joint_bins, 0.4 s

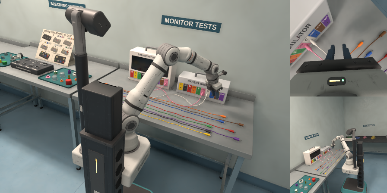R joints 35 29 87 -5 41 11, 602 -390 928, 30 -28 -91, -67 -74 0, 25. Torso joints 351. Base. Camera -748 -417 1557, 82 32 -47, 40 -91 7

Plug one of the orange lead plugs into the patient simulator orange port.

135 131 130 99 131 197 58 128 128 128 128
